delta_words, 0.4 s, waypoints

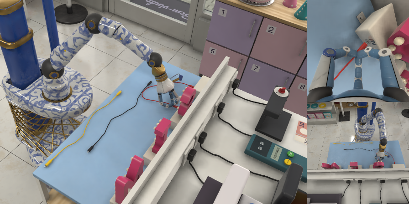R 190 1195 1116, 43 84 -35, -21 -28 -94, 1, tips 0 -10 132, 6 3 129, -6 6 133. Base. Camera 1225, 6 72 69, 100 -8 0

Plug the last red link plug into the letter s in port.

R right 9 near 6 ccw 4 close 1t500509494i493497495m512491489 B500500500
